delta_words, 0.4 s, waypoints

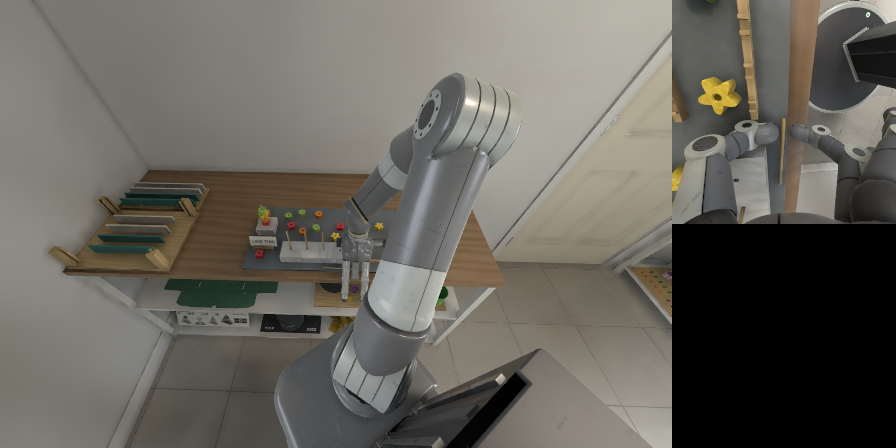R 65 774 462, -1 100 -10, -7 -10 -99, 13, tips 0 -19 157, 30 124 157, 0 17 160, -30 123 159. Base. Head -33 49. Camera 788, 0 75 66, 100 0 0

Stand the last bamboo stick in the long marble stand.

R down 2 near 1 tipaway 0 close 13t500505500i500499501m500492500r500503497 B501500500 E500500
